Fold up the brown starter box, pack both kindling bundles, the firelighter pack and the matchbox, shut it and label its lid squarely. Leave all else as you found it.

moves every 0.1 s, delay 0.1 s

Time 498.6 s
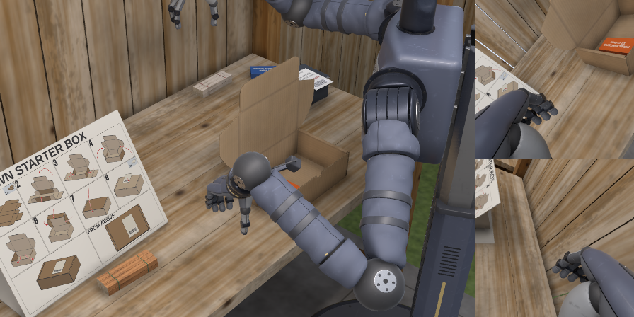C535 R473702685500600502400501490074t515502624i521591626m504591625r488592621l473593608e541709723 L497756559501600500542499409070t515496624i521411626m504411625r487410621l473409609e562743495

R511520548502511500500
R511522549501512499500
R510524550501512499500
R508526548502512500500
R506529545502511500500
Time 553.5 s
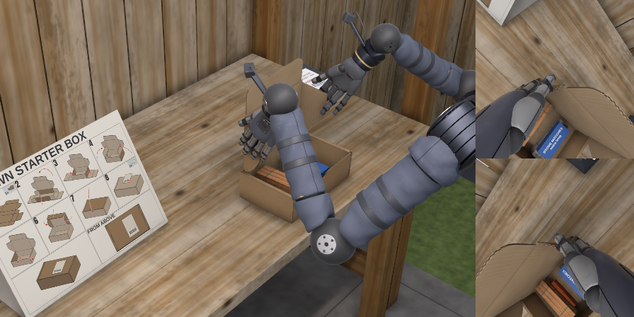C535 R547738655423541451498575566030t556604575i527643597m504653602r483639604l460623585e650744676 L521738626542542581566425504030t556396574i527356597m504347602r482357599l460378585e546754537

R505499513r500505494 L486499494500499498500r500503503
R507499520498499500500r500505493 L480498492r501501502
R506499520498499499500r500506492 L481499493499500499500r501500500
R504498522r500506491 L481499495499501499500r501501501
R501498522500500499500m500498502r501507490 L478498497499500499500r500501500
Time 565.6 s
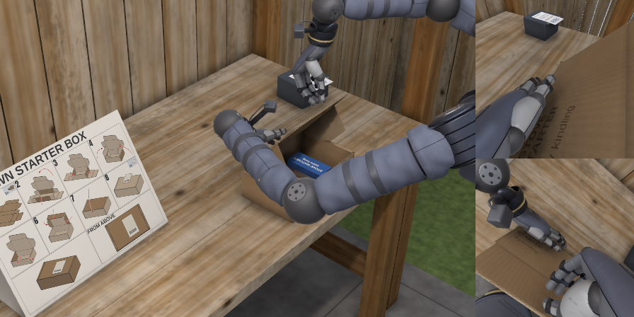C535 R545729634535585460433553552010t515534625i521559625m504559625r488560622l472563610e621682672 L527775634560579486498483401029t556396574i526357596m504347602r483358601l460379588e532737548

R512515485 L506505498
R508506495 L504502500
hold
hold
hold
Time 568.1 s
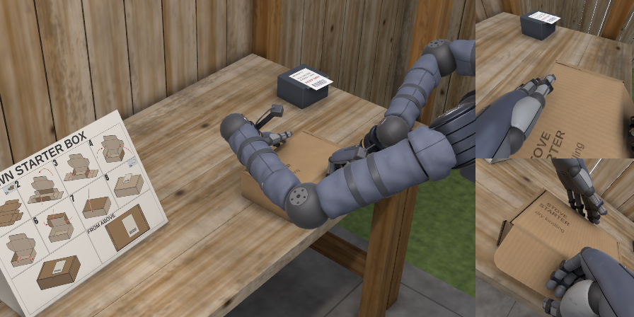C535 R562782616495600492424501565008t515534624i521560626m504554623r488558621l472563610e626720672 L529776633560579487498484401029t556396574i526357597m504347602r483358601l460379588e533738546

R499506503500500500500i500499500m499510504 Lr500497496
R507498497496500496500m500511504 Lm501501501
R515492489493500492500m500511504 Lr500497495
R520486485492499490500m500508503 Lm501501502r500496494
R520482483492499491500m500504501 Lm500500501r500497496
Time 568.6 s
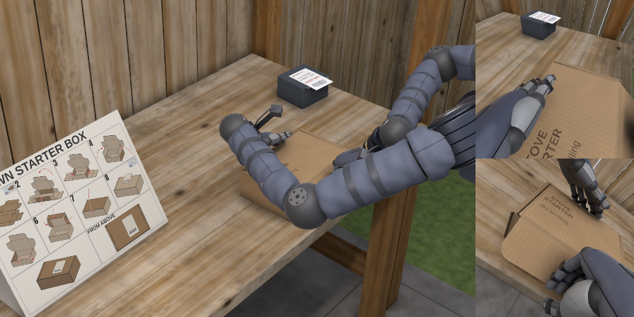C535 R566781613501599488424508565013t515534624i521559626m504564627r488560622l472563610e627724671 L529776633560579486498484401029t556396574i526357597m505347602r483358601l460379588e533738546

R518479483493499492500m500500499e498494501 Lr500501500
R517477484494499493500m500495498e496492500 Lm499500500
R515475485495499493500m500494498 Lm500499499r499497496
R513476486495499494500m500495499 Lm500501500r499495494
R508485491 Lr499495493
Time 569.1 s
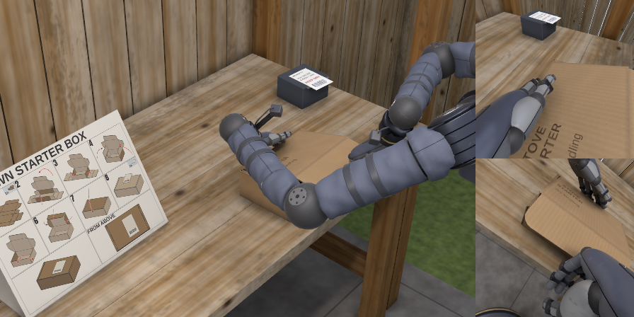C535 R576769604514596476426526562012t515534624i521559626m504561626r488560622l472563610e626721671 L529776633560579486498484401030t556396574i526357597m504346601r483359602l460379588e533738546

Lm500501500r500496495
R501500500500500499500 Lr500501500
hold
R500500500 Lr500501500
R499501500 Lr500495494
R495508501 Lr500494493
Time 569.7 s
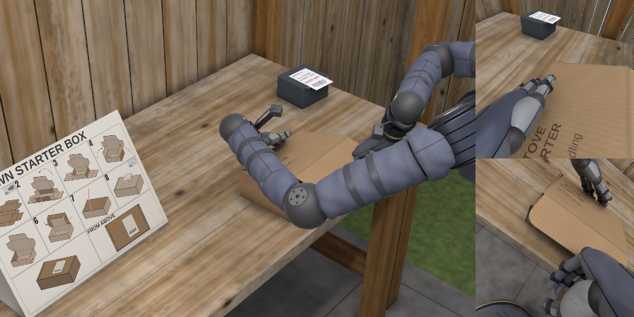C535 R578766602517595475426529561011t515534624i521559626m504560626r488560622l472563610e625720671 L529776633560579486498484401029t556396574i526357597m504347602r483360603l460379587e533738546

R490515502 Lr500494492
R489514504 Lr500497495
R489508507 Lr500501500
R489502510501501502500 Ll500500499
R488500511502501503500 Lr500501500
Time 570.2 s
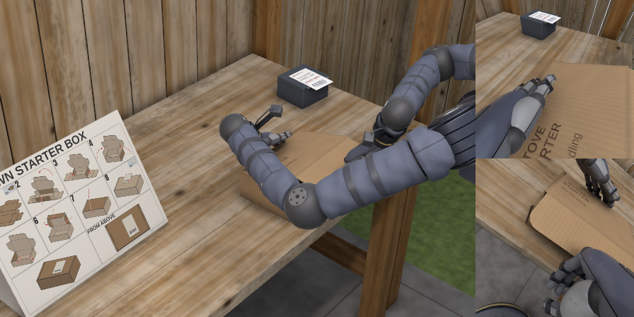C535 R573772604517595475426529561011t515534624i521559626m504560626r488560622l472563610e625722670 L529776633560579486498484401029t556396574i526357597m504347601r483358601l460379587e533738546

R487499511502500503500 Lr500496495
R487499512502500503500 Lm501500500r500496494l499497496
R486499513503501503500m500504501e499492503 Lr501496494
R486499513503501503500m500505501 Lm502500501r502497495
R487498512503500503500m500506501 Lr502497495
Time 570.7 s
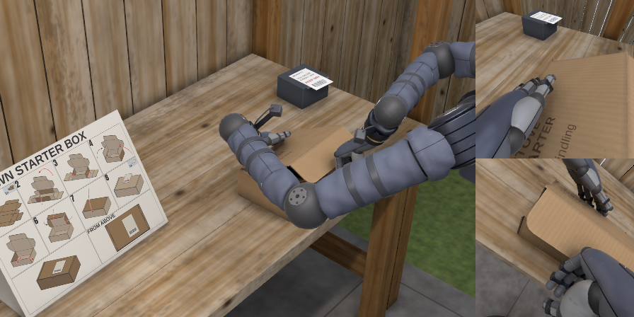C535 R566772609511597479425522563009t515534624i521559626m504556625r488560622l472563610e625720671 L528776634560579487499484401031t556396574i526355596m503346600r481357600l460380589e533738546

R488499512502500503500m500506501 Li501502502m503501502r502497495
R492500508501501502500 Lm503503504r501498495l500498497
Li501503504m503502503r501498495
R499500502500500500500m500504501 Lr500499497
Li501504504m502501502r499500501
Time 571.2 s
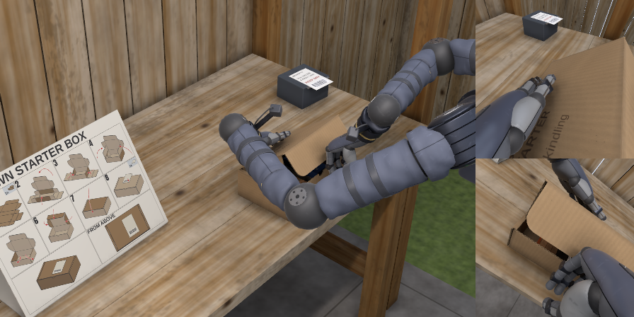C535 R562771613507598482425517564011t515534624i521559626m504560625r488560622l472563610e625719672 L528776634560579487499485401031t556396574i527355594m504345600r483355597l460379588e533738546

R499500502 Li501503503m502503503r499502504
R495501506501500501500m499502501 Li501503503m502504504r499502503
R490503510502500503500 Li500504504r500501501
R489504512503500503500 Li500504504
R489504513503500503500 Lm502503503
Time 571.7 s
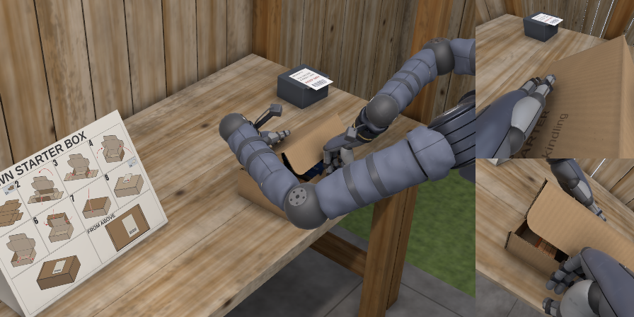C535 R559772615505599484424514564011t515534624i521559626m504561626r488560622l472563610e625719672 L528776634560579488500486401030t556396574i527356596m504346602r482356598l461380588e533738546

R488504513503500504500m500501500 Li500503504m502502501
R489504512503500504500 L503503498499501500500
R494503507 L502505498501501503500m502501500
R498501504m500501500 L500507499504501506500m502501499
L500509499505501507500m501501499
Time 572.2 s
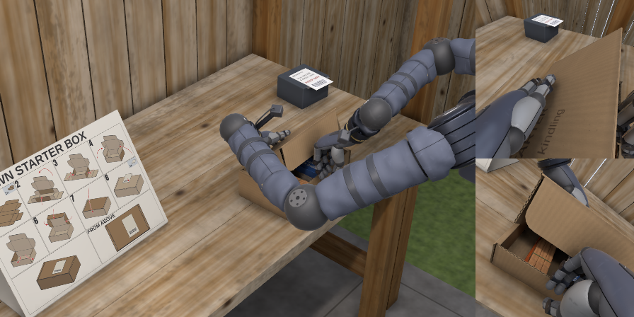C535 R554774621499599489423506564011t515534624i521559626m504560626r488560622l472563610e626719672 L528776634558581490500488401029t556396574i528357597m505348604r482355597l461380588e533738545

R500501501 L500509499505500507500i499502503m501499497
Rm500501500 L499509500505500507500i498502502m500498496
R499501501 L498509500506500506500m499497494
R499501501 L498509500506500507500i498502502m499495493
R499501501 L499511499505500507500m498497495
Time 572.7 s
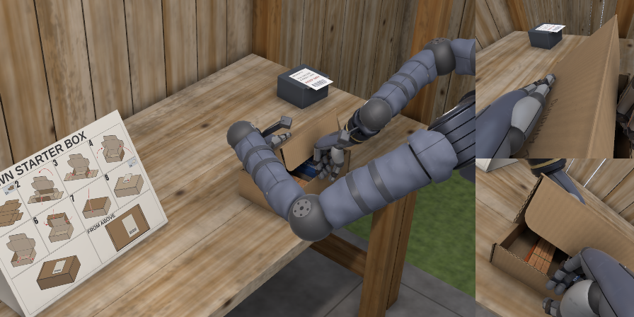C535 R554774621499599489423506564011t515534624i521559626m504560625r488560622l472563610e626719672 L527779635547588501502501400028t556396574i527359600m506348604r482355597l461379588e535741539

L499512499505499507500m499500500
R499500501 L499512499506499507500t499500501i499499498
L498512499506500507500i499498497
R499501501 L498511500506500507500t498500501i499498497
R500502500e499496501 L498510500505499507500t500501501i500498496
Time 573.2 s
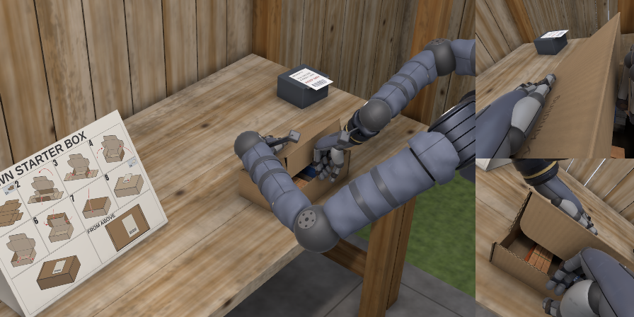C535 R554775621499599489423507564010t515534624i521559626m504559625r488560622l472563610e626719672 L525783636536593513502513401028t557396574i526360601m505346601r482355597l461379588e538743534

R501502499e499498500 L499509499505500507500t499501501i500497495
R502502498e500501500 L499509499505500506500i501497494
R503503498m500503500 L500509499505500506500t499500501i501496495
R503503498m500503501r500501500 L500509499505500507500t502501501i501497495
R502504498m500504501 L500509499504500506500i501499499
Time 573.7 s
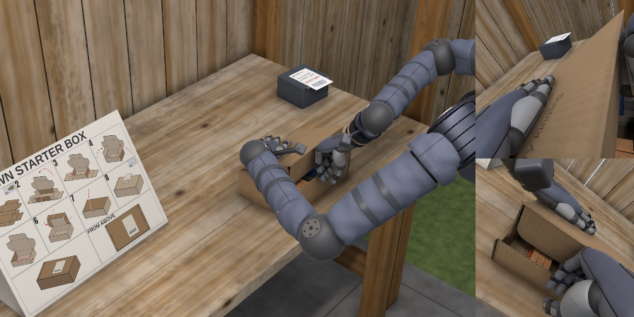C535 R555776620499599489423506564010t515534624i521559626m504558625r488560622l472563610e626719672 L524785637525594523500523403029t554396574i526357598m505347601r482355597l461379588e540746530

R500503499r499501500 L500508499503500504500t500500501
Lt500500501
Lt500500501
Lt501501500
R500498500r501500500 Lt499500500
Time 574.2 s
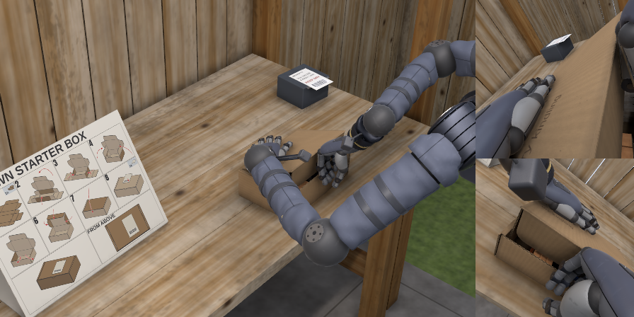C535 R556778619499599489423507564011t515534624i521559626m504559625r487560621l472563610e626720672 L524786637519594527499528404030t555396575i527356596m505347601r482355597l461379588e541747528

R506496495 L501506499500501501500t502501500
R513494489m499504501 L502506498501501501500
R520492488 L503505498
R524491492501499500500m499500500 L502503499502500502500
R525489507502496500500m501497499e511490516
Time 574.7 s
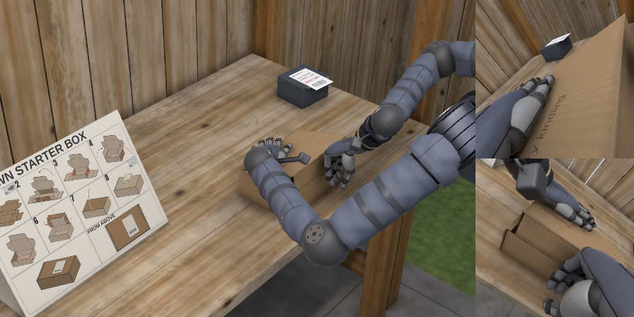C535 R561775616499599489423506564012t515534624i521559626m503563626r488560621l472563610e626721672 L524787637519594527499528404029t554396574i527356596m505347601r482355597l461379588e542747528

R526486522503494500500 L502503499501501502500
R526485530503494500500 L501504499502501503500
R526485532503494500500m500499500 L501504500503500504500t502501501
R525485532503494499500e532481529 L500505500505500506500
R525485532504494499500e534478528 L499507501506500508500t503501501
